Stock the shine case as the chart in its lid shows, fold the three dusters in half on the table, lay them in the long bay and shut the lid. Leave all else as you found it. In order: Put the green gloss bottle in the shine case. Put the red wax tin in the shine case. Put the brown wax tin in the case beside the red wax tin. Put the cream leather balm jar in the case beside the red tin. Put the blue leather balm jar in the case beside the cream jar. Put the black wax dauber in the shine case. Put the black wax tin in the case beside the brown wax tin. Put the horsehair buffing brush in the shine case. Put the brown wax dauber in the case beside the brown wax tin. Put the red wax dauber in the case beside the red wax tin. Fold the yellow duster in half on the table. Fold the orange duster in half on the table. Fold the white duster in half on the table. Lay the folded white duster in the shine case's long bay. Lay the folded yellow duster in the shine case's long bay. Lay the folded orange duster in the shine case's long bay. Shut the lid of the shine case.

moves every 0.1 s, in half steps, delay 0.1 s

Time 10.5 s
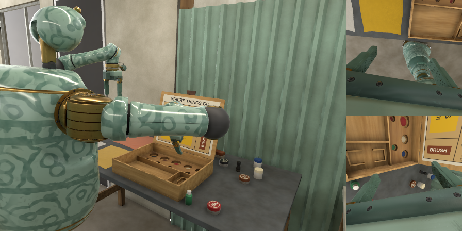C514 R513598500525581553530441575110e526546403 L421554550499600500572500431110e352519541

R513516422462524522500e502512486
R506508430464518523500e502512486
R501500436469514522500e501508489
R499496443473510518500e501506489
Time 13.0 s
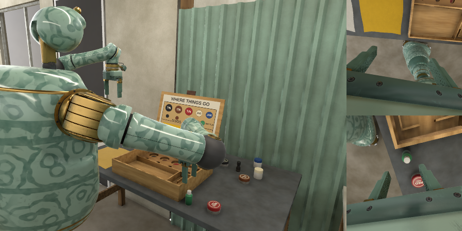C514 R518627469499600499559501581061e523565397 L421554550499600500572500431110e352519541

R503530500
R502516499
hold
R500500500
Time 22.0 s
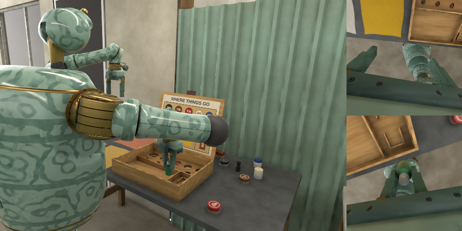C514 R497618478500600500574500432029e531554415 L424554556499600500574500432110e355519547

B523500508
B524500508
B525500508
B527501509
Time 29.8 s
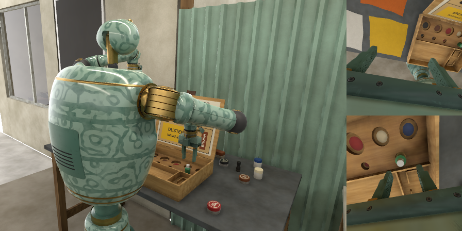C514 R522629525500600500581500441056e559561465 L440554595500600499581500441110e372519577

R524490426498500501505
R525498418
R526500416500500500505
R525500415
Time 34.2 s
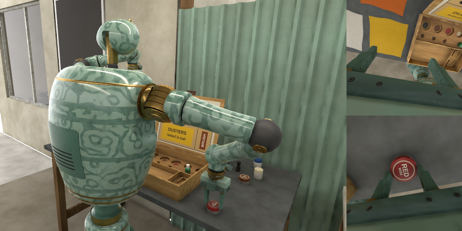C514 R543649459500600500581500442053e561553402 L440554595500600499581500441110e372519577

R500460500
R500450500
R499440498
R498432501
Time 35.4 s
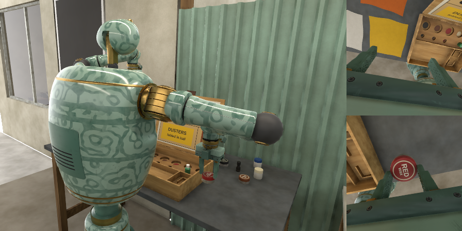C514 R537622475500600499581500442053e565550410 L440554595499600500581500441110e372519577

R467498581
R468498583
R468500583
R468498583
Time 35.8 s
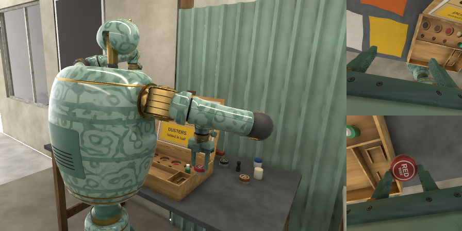C514 R530623493500600499581500442053e568555432 L440554595499600500581500441110e372519577

R467498581
R467498581
R468498580
R468498580
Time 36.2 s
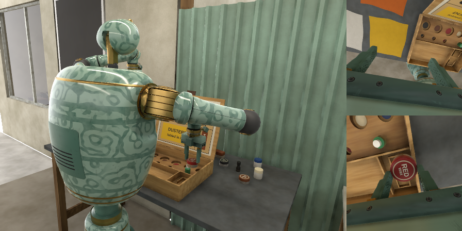C514 R522623513500600499581500442053e564557457 L440554595499600500581500441110e372519577

R467500581
R468500583
R470498582
R470498582
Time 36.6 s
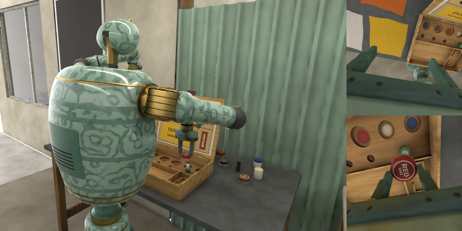C514 R515623530500600499581499442053e556558474 L440554595499600500581500441110e372519577

R470498582
R470500579
R472510575
R477522566
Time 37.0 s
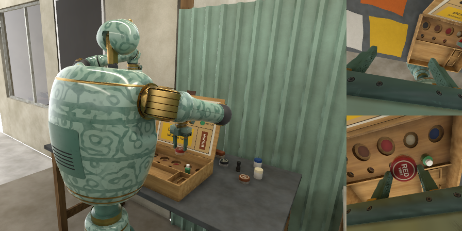C514 R510623546500600499581499442053e547558485 L440554595499600500581500441110e372519577

R485540547
R495554529
R501556517
R503550510
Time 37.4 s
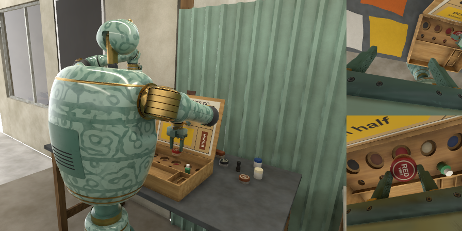C514 R506631557500600499581500442053e537563492 L440554595499600500581500441110e372519577

R502542503
R502532499
R500518497
hold
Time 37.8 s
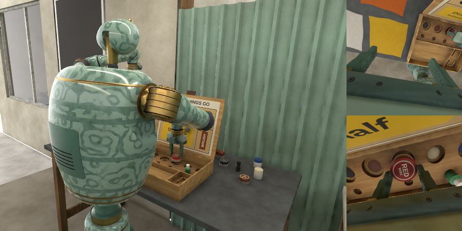C514 R506640558500600500581500442053e533568493 L440554595499600499581500441110e372519577

hold
R502498499
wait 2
R500500500
R500504503
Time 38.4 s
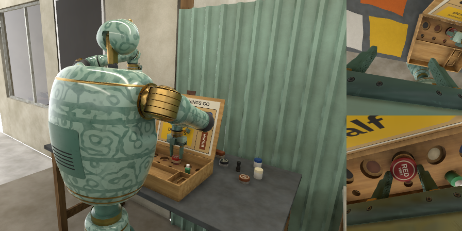C514 R506641558500600500581500442053e533569493 L440554595500600499581500441110e372519577

R500508503
R500508503
R500508500
R499508498
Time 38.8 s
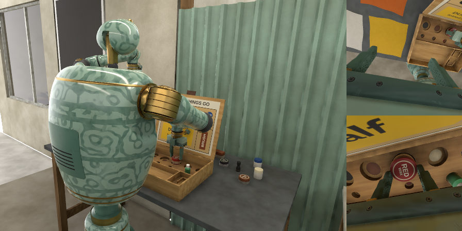C514 R506642559500600500581500442053e532569493 L440554595499600499581500441110e372519577

R499506498
R500506500
R500506500
R499506498
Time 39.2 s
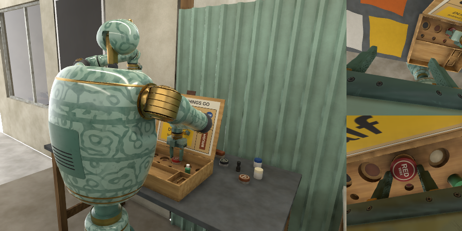C514 R506644559500600500581500442053e531571493 L440554595500600499581500441110e372519577

R499506498
R500506500
R500506500
R502506499
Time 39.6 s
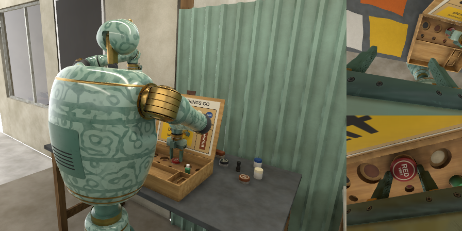C514 R506646559500600500581500442053e531571493 L440554595500600499581500441110e372519577

R500506497
R499506498
R499506498
R499498498
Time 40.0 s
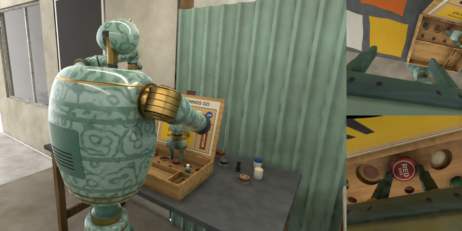C514 R506647559500600500581500442054e530572493 L440554595500600500581500441110e372519577

hold
hold
hold
hold
hold
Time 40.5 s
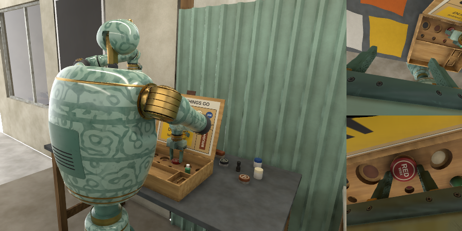C514 R506647559500600500581500442054e530572493 L440554595500600499581500441110e372519577

R500500500500500500513
hold
hold
hold
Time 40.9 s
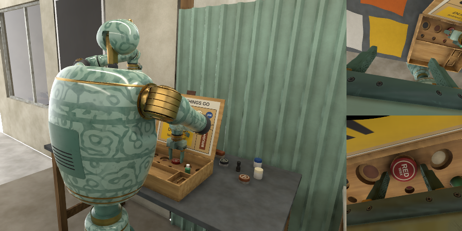C514 R506647559500600500581500442067e530572493 L440554595500600499581500441110e372519577

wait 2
R500486500
R499472498
R499460498
R502452499
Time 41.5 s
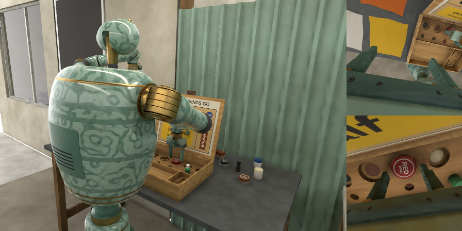C514 R506642559500600500581500442067e532569493 L440554595500600499581500441110e372519577

R503444498
R507438492
R517444482500498500500
R531454468500496500504
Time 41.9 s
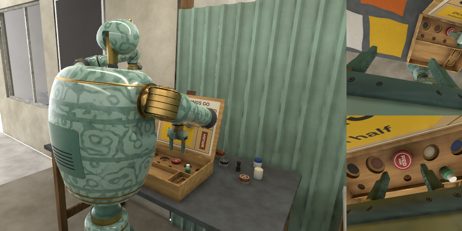C514 R507631558500600501581500442067e536565492 L440554595500600499581500441110e372519577

R546468455498492501500
R556482444498490501505
R562488442499488498500
R562490440499488498500
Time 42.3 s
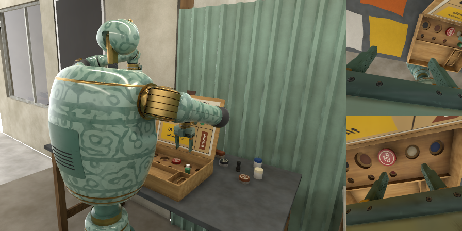C514 R519625547500600501585500448072e550560481 L440554595500600499581500441110e372519577

R564492438498488501500
R565494437498490501504
R562492437498490501500
R562492437497488500500
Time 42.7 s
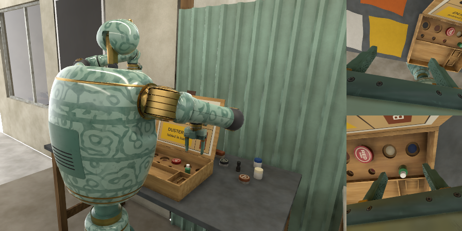C514 R533623533500600501589501455076e560559466 L440554595500600499581500441110e372519577

R564492438499488498500
R563492441500490500504
R564494445500490500500
R565496450497488500500
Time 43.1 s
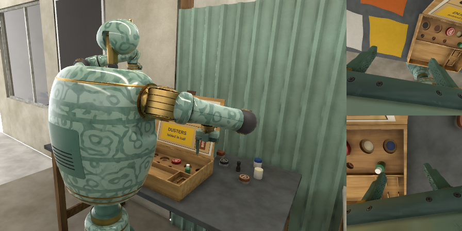C514 R546621521500600501593501463080e565557451 L440554595500600499581500441110e372519577

R569500459497486500500
R572504472499482498500
R576510484500478500500
R578514496500474500500
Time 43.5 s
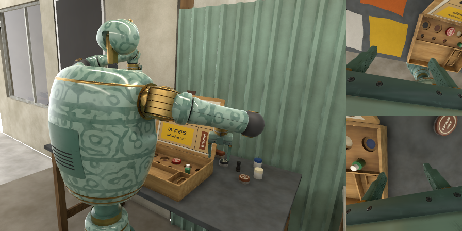C514 R560622515500600500596500474080e567557444 L440554595500600499581500441110e372519577

R580518506499472498500
R581520513499472498500
R577520514502474499500
R568518513502476499500
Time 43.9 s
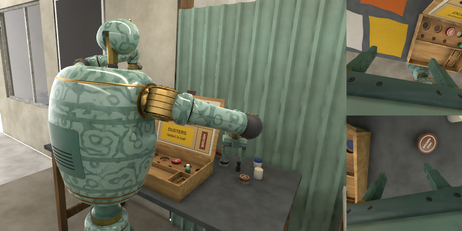C514 R577626517499600499600501494080e566559445 L440554595500600500581500441110e372519577

R561514511500478497500
R551512511500482497500
R540510509500486497500
R528506506502490499500
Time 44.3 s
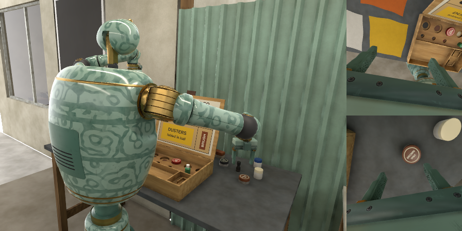C514 R590630519500600500600500510080e564561453 L440554595499600500581500441110e372519577

R515502503
hold
hold
hold
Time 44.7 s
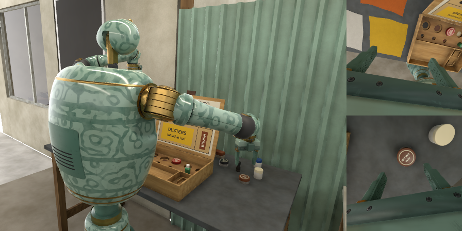C514 R592630520500600500599500512080e563562454 L440554595499600499581500441110e372519577

R500512500
R503526500499500498497
R503542500
R503550500500498500500
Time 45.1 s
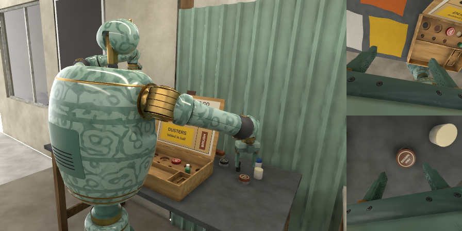C514 R593634520500600500599500512077e563563455 L440554595499600499581500441110e372519577

R503554500
R504554499
R504544499
R503532500499500498497
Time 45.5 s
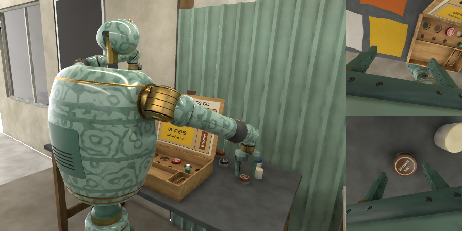C514 R594646520500600500599500513077e559568460 L440554595499600500581500441110e372519577

R501516502
hold
hold
hold
hold
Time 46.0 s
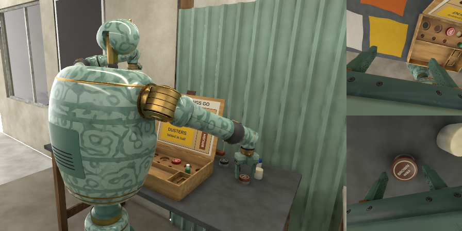C514 R594649520500600499599500513074e557570462 L440554595500600499581500441110e372519577

R500500500500500500494
hold
R499498498502500499494
R499498498
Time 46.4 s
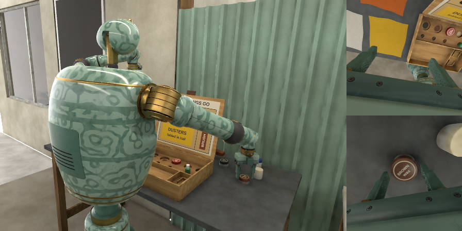C514 R594649520500600499599500513061e557570463 L440554595499600499581500441110e372519577

R500500497500500500494
hold
R500498500500500500494
hold
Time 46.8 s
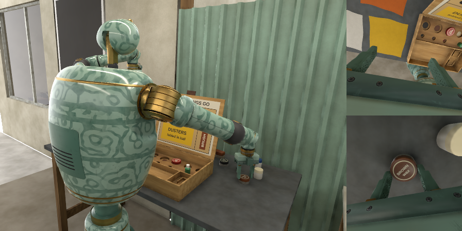C514 R594649520501600500599499513054e557570462 L440554595499600499581500441110e372519577

hold
hold
R500500500500500500494
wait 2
R499486498
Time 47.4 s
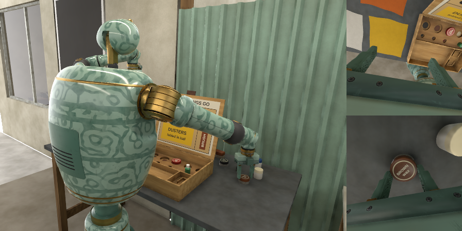C514 R594649520501600500599499513054e557570462 L440554595500600499581500441110e372519577

R499472498
R500460500501500502500
R496452501
R489446499501502502500
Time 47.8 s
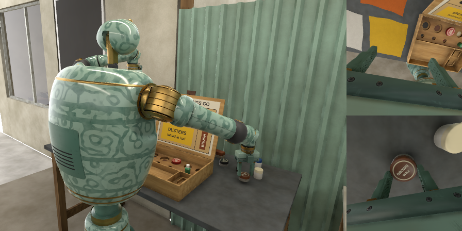C514 R594644520500600500599500513054e559568460 L440554595499600499581500441110e372519577

R478446494500504500500
R457452490498510501500
R436462486500518503500e519474453
R423470482501522502500e517478454
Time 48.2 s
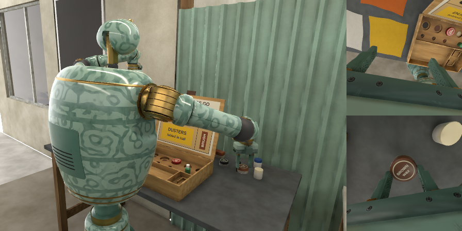C514 R589633519501600500600499509054e563564452 L440554595499600499581500441110e372519577

R417474478500522503500
R416476479500520503500
R416478486498520501500
R418482498498520501500
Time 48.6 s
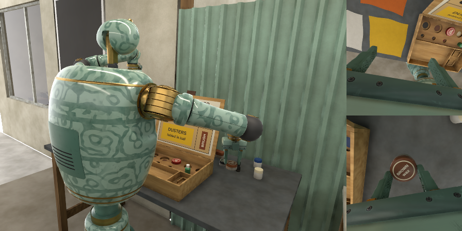C514 R572627515501600501600500493054e566560443 L440554595499600499581500441110e372519577

R421486508500518503500
R423492524500516503500
R425496537500514500500
R428498548500514500500
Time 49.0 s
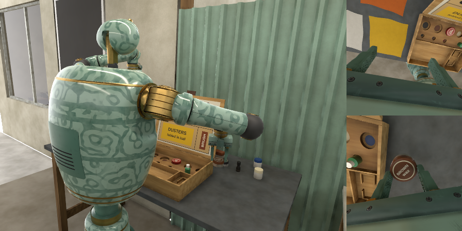C514 R554624518500600500598500479054e565559448 L440554595499600499581500441110e372519577

R429500552501512502500
R429502555501512502500
R430502554500512500500
R430500554500512500500
